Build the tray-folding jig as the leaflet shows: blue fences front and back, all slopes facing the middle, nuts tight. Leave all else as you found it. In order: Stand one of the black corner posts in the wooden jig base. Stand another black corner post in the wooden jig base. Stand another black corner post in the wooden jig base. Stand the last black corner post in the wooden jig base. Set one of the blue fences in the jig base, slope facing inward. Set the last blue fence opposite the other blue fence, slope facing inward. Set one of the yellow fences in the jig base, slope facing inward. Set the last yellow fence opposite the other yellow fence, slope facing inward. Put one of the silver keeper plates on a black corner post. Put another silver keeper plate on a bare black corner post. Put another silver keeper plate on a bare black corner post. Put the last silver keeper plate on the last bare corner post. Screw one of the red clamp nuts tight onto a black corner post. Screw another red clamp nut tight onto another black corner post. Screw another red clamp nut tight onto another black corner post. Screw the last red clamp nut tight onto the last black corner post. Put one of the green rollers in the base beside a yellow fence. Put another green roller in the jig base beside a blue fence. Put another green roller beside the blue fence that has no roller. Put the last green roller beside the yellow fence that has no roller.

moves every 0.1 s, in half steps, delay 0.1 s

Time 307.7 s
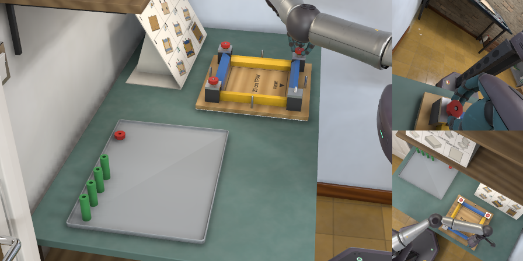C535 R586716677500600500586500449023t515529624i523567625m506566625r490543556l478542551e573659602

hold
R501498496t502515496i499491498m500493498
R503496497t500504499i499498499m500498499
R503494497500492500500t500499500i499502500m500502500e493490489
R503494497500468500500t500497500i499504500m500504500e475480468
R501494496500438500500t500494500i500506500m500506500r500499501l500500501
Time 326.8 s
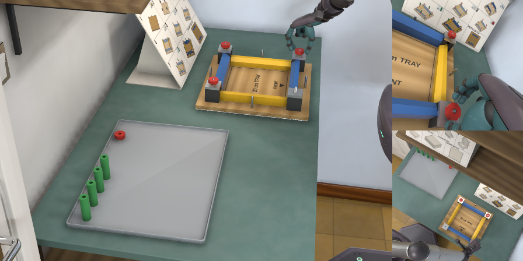C535 R587714677500600501413500549038t515520625i524574626m506573625r490540566l478538559e618599603

R506502496498364499500
R504502495498364499500
R506502496498364499500
R505502498499366497500e475608553
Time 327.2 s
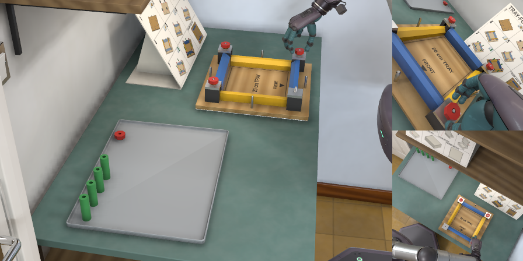C535 R587715677499600501402500482038t515520625i524574626m506573625r490540566l478538559e622612615

R503500497499368497500
R501500496499402497500
R501500496498444499500
hold
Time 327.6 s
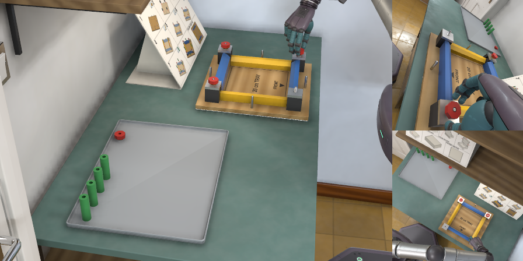C535 R587715677500600500443500418038t515520625i524574626m506573625r490540566l478538559e617628622

hold
hold
hold
R501502498t500506500i500494500m500496500
R501502498500502500500
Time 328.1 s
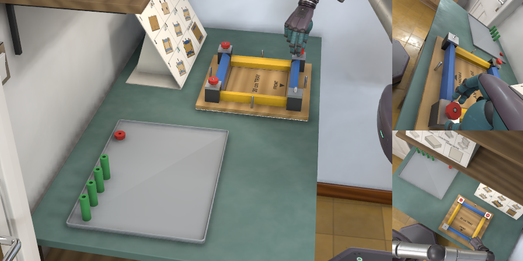C535 R587715677500600500447500415038t515520625i524574626m506573625r490540566l478538559e617631623

R501502498i500494500m500496500
R501500498500504500500t500505500i500494500m500496500
Rt499500500m500496500
R501500496500506500500t500499500i500499500m500496501
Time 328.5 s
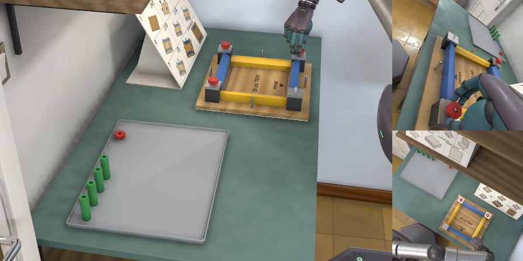C535 R587715677500600500446499416028t515525625i524567626m506568625r490540566l478538559e617631623

R503500497500524500500t501515496i499492498m500495498r500500499l501501499
R503500499502550501500t503529490i498487495m500490495r500500497l501501498
R503498499502582501500t504532488i498485495m500489494l501501497
R501496496500608500500t504525492i498488496m500491496r500500497e522410461
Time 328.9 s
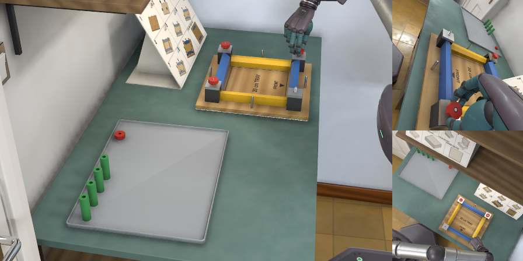C535 R587716677500600500436500423023t514527624i524565626m506565625r490540565l479539558e618628623

R502496494500624500500t504518495i498490497m499494498r500500497l501500498
R502496494500632500500l500500498
R502496494500634500500r500500497l500500498
R501496496500634500500l500500498e491418433
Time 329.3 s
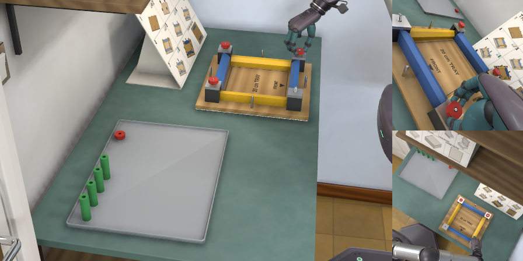C535 R587716677500600500402500479023t514527624i524565625m506565624r490540561l479540555e621613615

R501496496500634500500r500501497l500501498
R502496494500634500500
R502496494502630501500
R502496494500624500500t504517495i499491497m500495498r500501498l500501498
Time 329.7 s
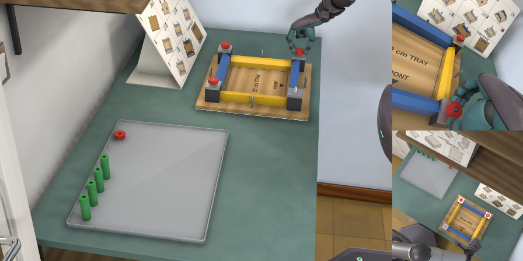C535 R587716677500600499416500554023t514527624i523565625m505565625r490541558l478540553e619600605

R500498494501608498500
R500500494501590498500
R499500496501576498500t504518495i498487497m500492497r500502499
R499500496501566498500t504521493i498485495m500490496
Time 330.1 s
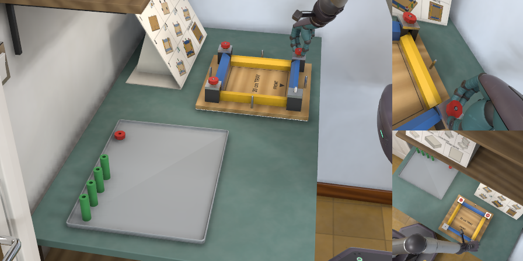C535 R587716677500600499467501594023t515529624i524567625m505566625r490541556l478541551e608597595

R499498497501564498500t503522493i498484495m500490496
R497498497501564498500
R497496497501570498500
R497496497501576498500
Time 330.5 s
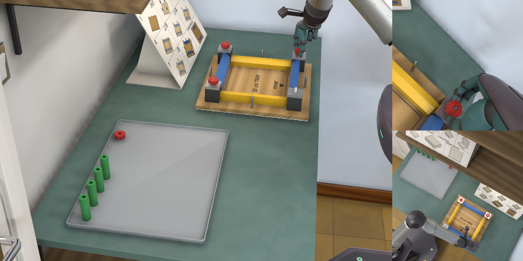C535 R588716677499600499505501600022t516529624i525567625m506565624r490543556l478541551e578609581

R496496499501588498500
R496496499501596498500e422680456
R496496499501610498500t502513496i498489497m500495498
R498496499501620498500t503516495i497488497m500494498
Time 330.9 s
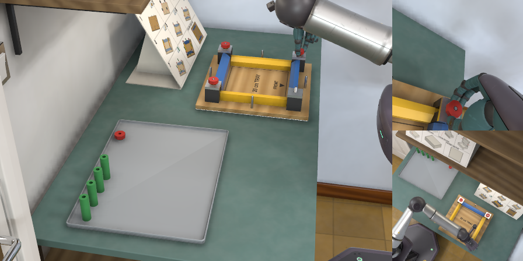C535 R587716676499600499551501586022t515529624i525566625m506565624r490543556l478541551e559637569

R498496499501630498500t503517495i497487497m500493498
R500496500499632497500t504520494i498486496m500491497e533566594
R501496498499608497500
R503496499499566497500t504519494m500492497
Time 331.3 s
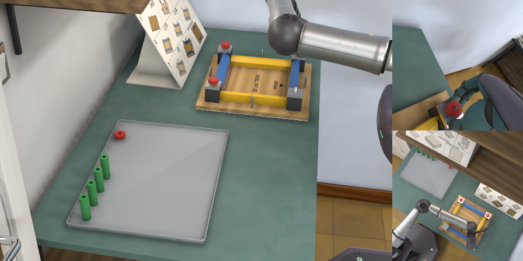C535 R587716677499600500592501540023t515529624i524567626m506566625r490543556l478541551e558655577

Rt504518494m500493497
Rt503515496i498489497m500495498
Rt502511497i498490497m500497499
hold
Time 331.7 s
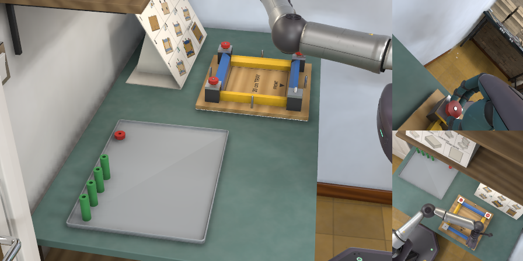C535 R587716677501600500600499503023t516528624i525566626m506565625r490543556l478541551e562658584

R501496498
Rt502512497
hold
R501494498t502513496
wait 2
Rm500496498
R501492498t501506499i499495499m500498499
R501490498502494501500t500499500i500501500m500501500
R501490498502474501500t500498500i500502500m500502500
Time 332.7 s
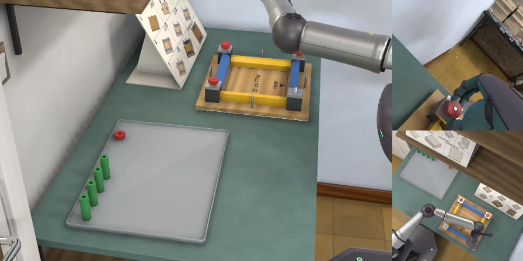C535 R587716677500600500600500503024t515527624i524567626m506566625r490543556l478541551e562658585

R501492498499448502500t500496500i500504500m500504500
R501498498499416502500t500494500i500506500m500506500r500498502l500499501
R501500496500392500500m500506500r500499504l500499503e470458416
R504500495503380499500t500497500r500498507l501498506
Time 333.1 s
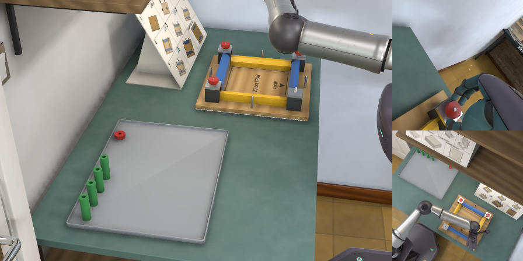C535 R586715677499600499594501535034t515522624i524572626m506571625r490542557l478541551e559655578

R504498495503378499500i499500499l500500504e498402444
R506498496503386499500l500500502
R505500498503394499500m501499500r500500502l500500502
R505500498503406499500r500500502
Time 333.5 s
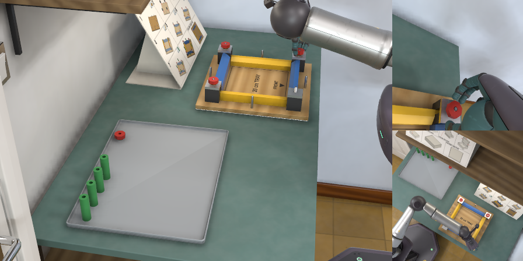C535 R587715676499600499549501587038t515520624i523573625m506574625r490541563l478540556e558640569

R505498498503416499500e616332568
R503498497503424499500r500500502l500500502
R503496499503428499500
R502494501502428501500e684394593
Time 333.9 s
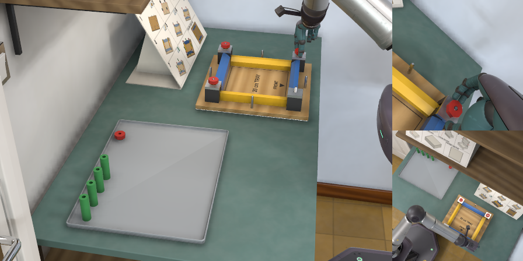C535 R587716676500600499503501600038t515520624i523573625m507573625r490541565l478540558e575612579

R500490500502426501500l501500501
R500490500502416501500
R498492499502398501500
R499496502502382501500
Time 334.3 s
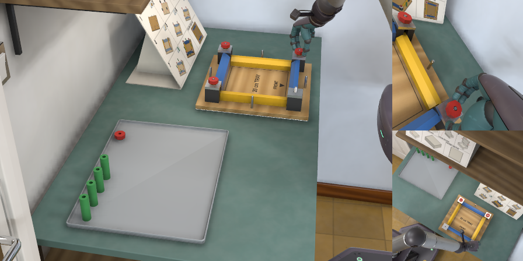C535 R587715676500600499459501591038t515520624i523573625m507573625r490541566l479540560e603598593

R499498502502372501500
R501502498499368502500
R503502497499366502500
R506504494498380499500
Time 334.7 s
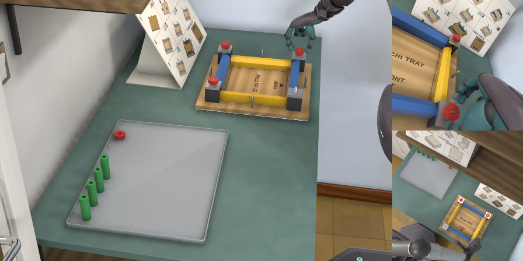C535 R586714677500600501409500541038t515520624i523573625m507573625r490541566l479540560e614601603

R508504494498420499500
hold
hold
hold
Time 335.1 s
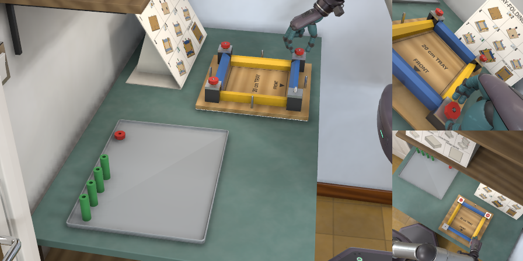C535 R587715677500600501400500498038t515520624i523573625m507573625r490541566l479540560e618609611

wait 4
R501500496
hold
hold
hold
R501500498t500503500i500498500m500497500
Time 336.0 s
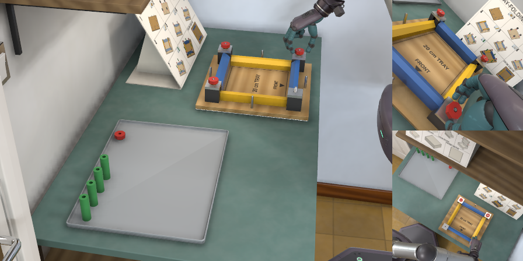C535 R587715677500600500400500498038t515520624i523573625m507573625r490541566l479540560e618609612

R501502498t500511500i500490500m500489500
R501502498500502500500t500511500m500489500
Rt500507500m500497500
R501500498500504500500t501511497i499499499m499496498r500500499l500500499e492502497
R503502499500506500500t503526490i499492497m499489494r500500497l500500497
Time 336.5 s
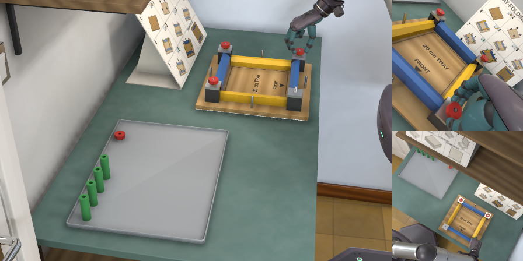C535 R587715677500600500400500498025t515526625i524566625m507567626r490541566l479540560e618609612

R501500498500524500500t505539482i498484494m499482491
R501500498500548500500i498483494m499482491r500500497
R499498496500580500500t504539482i497479493m499479491r500500497l501501498
R498498495500604500500l501501498
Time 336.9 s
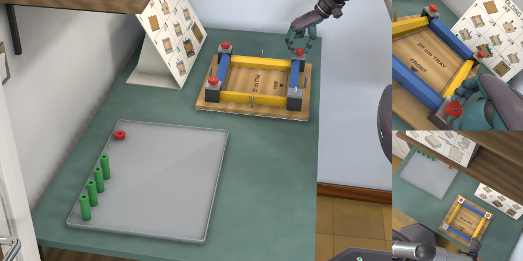C535 R588716677500600500401500511022t516529624i524567625m507566624r490541563l479540557e617608610

R499498496500620500500r499500497l501501498e468446438
R499498496500626500500t506539481i497481493m498480491r499500497l500500498
R499498496500622500500t506539482i497482494m498481492l500500498
R502500494500612500500t506537483i497483494m499482492r500501497l500500498e427486441
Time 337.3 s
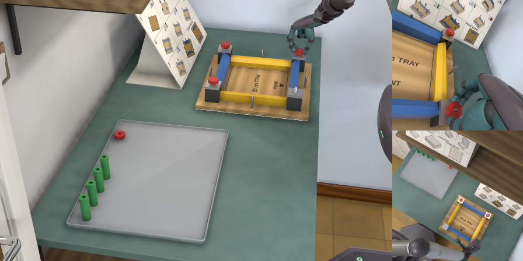C535 R587716677500600500426500568022t514528624i524565625m506565625r490541560l479541554e613599601

R502500494500596500500
R501502496501582498500t505535484m500483492l500501498
R501502496501572498500t505534485r500501499
R501502496501568498500
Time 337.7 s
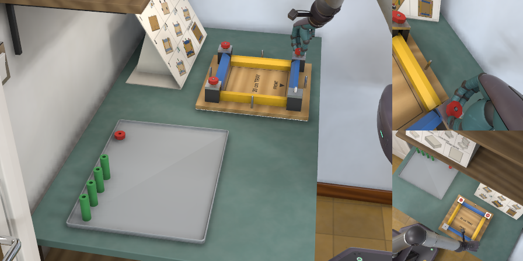C535 R587716677499600499477501597022t514529624i523566625m506566625r490541557l479541552e598599591

R501500496501568498500r500501499
R501500496501570498500
R501500496501574498500
R501498496501576498500
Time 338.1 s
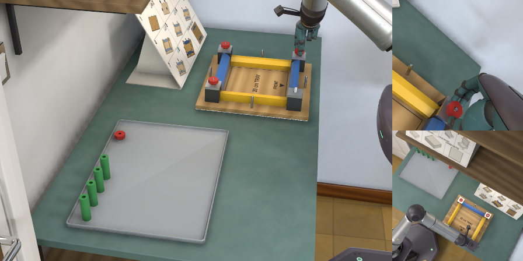C535 R587716677499600499516501599022t514529624i523566625m505566625r490542556l478542551e571616576

R503498497501574498500t507535485m500482492e432646459
R503498497501566498500
R506500496501546498500
Rt510535485m500479491
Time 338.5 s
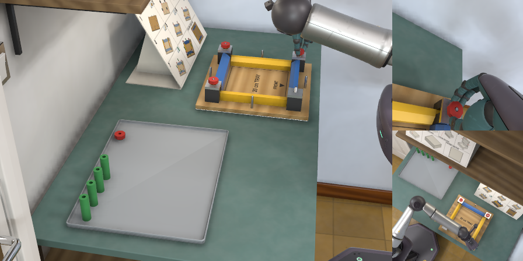C535 R586715677499600501553500585022t511529624i523565625m505567625r490542556l478542551e558640568

hold
Rt508533485i498484494
hold
hold
R506500494498534499500
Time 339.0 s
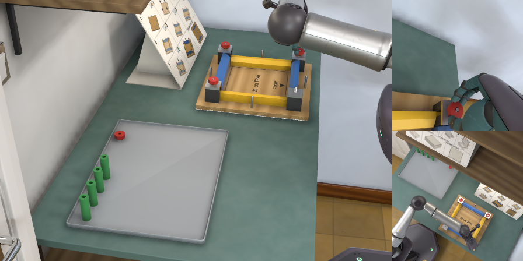C535 R586715677500600501561499579021t513530624i524564625m505567625r490542556l478542551e556644568

R506500494498560499500
R506500494498558499500
Rt509532486
hold
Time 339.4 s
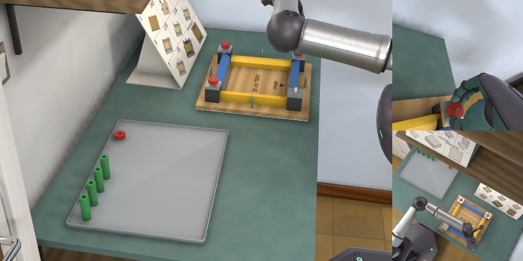C535 R586716677500600501577500563021t512530623i524564624m505568625r490542556l478542551e556650570

hold
hold
R507500492498534499500e505526523
R507500492498560499500t511532486i497486495e511540542
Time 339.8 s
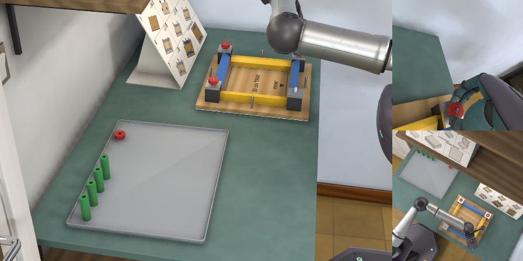C535 R586715677500600501581500559021t512530623i524564624m505568625r490542556l478542551e556651570

R507500492498558499500
hold
R506498489498518499500
hold
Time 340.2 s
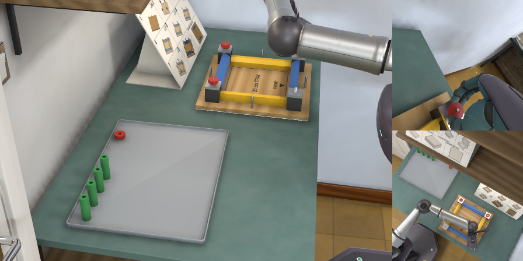C535 R586715678500600501593500537020t513530624i524563624m506568626r490542556l478542551e558656575

hold
hold
R506500489497534501500
R506500489497560501500
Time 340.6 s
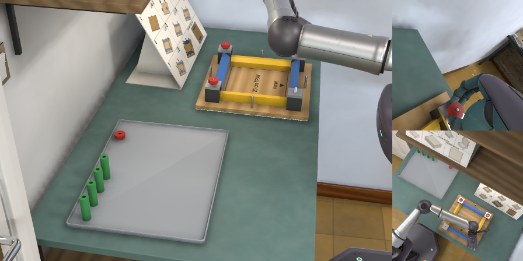C535 R586715678500600501594500535020t513530624i524563624m506568626r490542556l478542551e558656576

R506500489498558499500t511531487m500478490
R506498489498538499500
hold
hold
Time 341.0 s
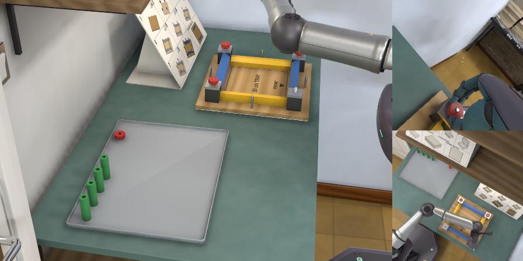C535 R586715678500600501600500510021t512530624i525563624m509569626r490542556l478542551e561657583

Rt513531486
hold
Rt507517495i498494498m498489496
Rt499500500i500500501m500499500
Rt500498500i500502500m500502500
Rt500496500i500504500m500504500
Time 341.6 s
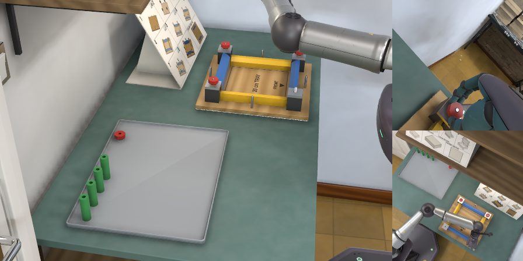C535 R587715678500600501600500508023t512529624i525563625m509569626r490542556l478542551e561657583

Rt501491499i500509499m499508499r500499502l500499501
R499500496t502490500i499509500m498506500r500497503l501497503
Rt502494500i498508500m498502499r500498506l501498505
Rt502499501i498502501m498499500
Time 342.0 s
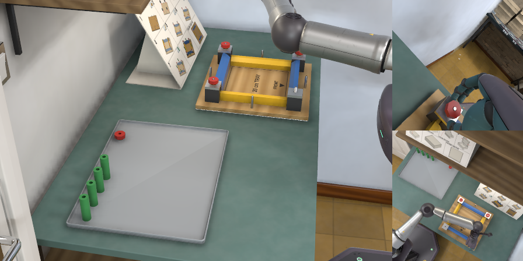C535 R587715676500600500600500506039t513520624i525572625m509576625r490541558l478540552e561657583

Rm499498500r500500503l500500502
Rr500500502l500500502
R501484498500498500500i500499500r500500502
R496460494500496500500r500500502l500500502
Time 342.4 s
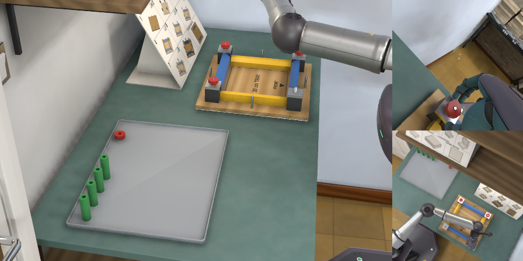C535 R587715677500600500600500506041t515519625i523575626m507575625r490540562l479539556e561657583

R482448483500486500500r500500502l500500502
R461456467500472500500r500500502e475482443
R442472454500460500500l501500502
R431486449500454500500
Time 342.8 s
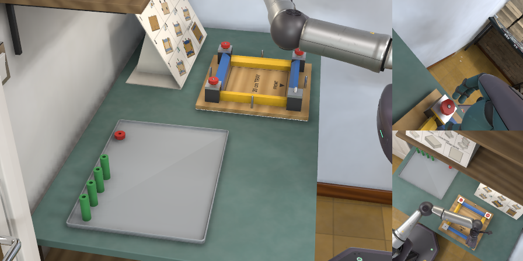C535 R584709675500600500599500513040t515519625i523574625m507574625r490540565l478539559e559653579

R430494446500452500500
R430498446500452500500
R430498446500452500500
R430498446500452500500
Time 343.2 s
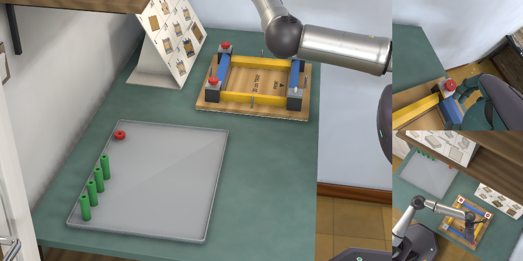C535 R572708666500600500592500540040t515519625i524574625m507574625r490540566l479539560e554651564

R430498446500452500500e490490418
R430500446500452500500e494490420
R430500446500452500500e497490423
R429498448500452500500
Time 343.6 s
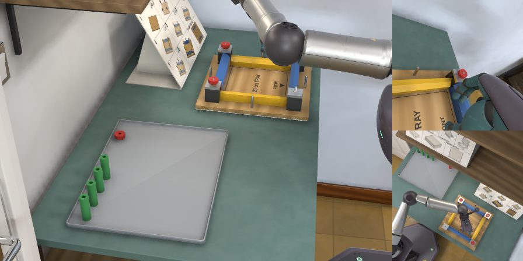C535 R560707657500600500577500564040t515519625i524574625m507574625r490540566l479539560e553649549

R429498448500452500500
R429498448500452500500
R429500448500452500500
R430500446500452500500
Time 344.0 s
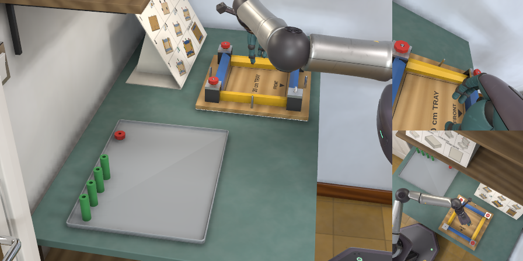C535 R547707648500600500556500583040t515519625i524574625m507574625r490540566l479539560e553646537

R430500446500452500500e512480447
R429498448500452500500e513480451
R429500448499452502500e514480454
R429498448499452502500e515472463
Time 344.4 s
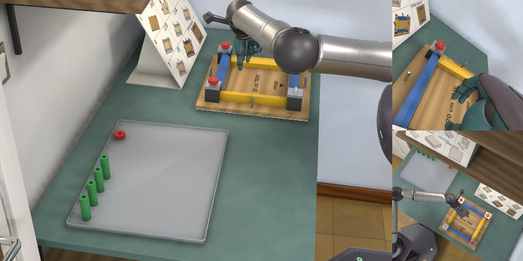C535 R535708639501600500531500595040t515519625i524574625m507574625r490540566l479539560e555642528

R431498449499452502500
R431498449500452500500
R430498450502452501500
R429500448500452500500
